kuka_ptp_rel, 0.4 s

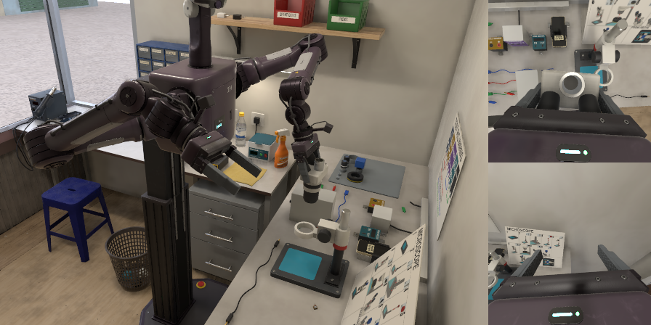R joints 102 129 -62 140 -57 3 -79, 399 -442 527, 90 -6 -42, 2 -98 19, 110. L joints 116 29 -108 125 -72 -6 -3, 433 66 296, 35 -5 -94, -14 -99 0, 98. Torso joints 829. Base. Camera 650 -1050 904, -34 82 -46, 92 40 3

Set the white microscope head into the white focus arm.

R: PTP_REL {A1 0.01, A2 -0.04, A3 0.20, A4 0.03, A5 -0.13, A6 0.08, A7 0.12}
L: PTP_REL {A1 3.81, A2 -20.19, A3 1.74, A4 -4.18, A5 0.52, A6 4.58, A7 19.57}
L: GRIP(87.8)
